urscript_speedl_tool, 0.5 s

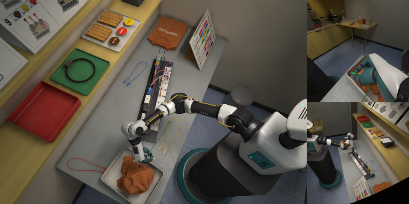R 8 1125 215, 59 80 -8, -15 0 -99, 0, tips 17 37 125, 16 55 126, 7 45 63, -10 43 57, -22 41 52. Base. Camera 1352, 2 89 45, 100 -2 0

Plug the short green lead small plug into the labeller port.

speedl(in_tool([0.107, 0.068, -0.126, -0.13, 0.26, 0.06]), a=5)
rq_move(255)
set_thumb([0.000, 0.000, 0.000])
set_index([0.000, 0.000, 0.000])
set_middle([0.000, 0.000, 0.002])
set_ring([0.000, 0.000, 0.000])
set_little([0.001, -0.002, 0.003])
set_base([0.000, 0.000, 0.000])
